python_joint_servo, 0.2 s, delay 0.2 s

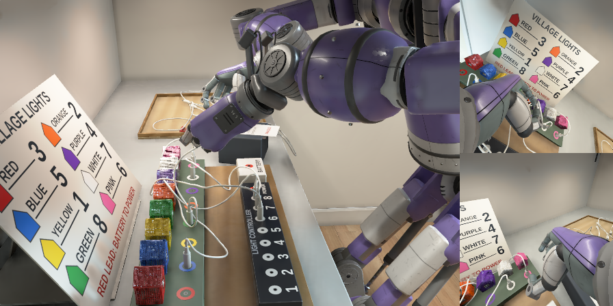R joints 101 26 -93 135 25 -115 157, 452 -18 166, 46 38 -80, 66 -76 2, 35, tips 15 12 111, 15 81 112, 7 43 74, -10 41 66. L joints 104 78 -91 132 49 -40 132, 482 161 188, 24 -82 -52, -78 -48 41, 1, tips 17 -35 107, 19 -55 109, 7 -45 63, -10 -43 56. Torso joints 422. Base. Camera 464 893 465, -4 -92 -40, -100 5 -1
right.servo_j([1.756, 0.457, -1.615, 2.350, 0.428, -2.001, 2.744])
right.gripper.move(0.035)
right.move_thumb(0.015, 0.012, 0.111)
right.move_index(0.015, 0.081, 0.112)
right.move_middle(0.007, 0.043, 0.074)
right.move_ring(-0.010, 0.041, 0.066)
left.servo_j([1.815, 1.362, -1.580, 2.303, 0.857, -0.698, 2.308])
left.gripper.move(0.001)
left.move_thumb(0.017, -0.035, 0.107)
left.move_index(0.019, -0.055, 0.109)
left.move_middle(0.007, -0.045, 0.063)
left.move_ring(-0.010, -0.043, 0.056)
torso.move(0.422)
base.move(0.000, 0.000, 0.000)

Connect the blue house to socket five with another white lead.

right.servo_j([2.003, 0.588, -1.784, 2.265, 0.877, -2.007, 2.917])
right.move_ring(-0.010, 0.040, 0.066)
left.servo_j([1.785, 1.485, -1.590, 2.345, 0.593, -0.644, 2.254])
left.gripper.move(0.000)
left.move_thumb(0.020, -0.057, 0.093)
left.move_index(0.024, -0.035, 0.093)
left.move_middle(0.007, -0.044, 0.063)
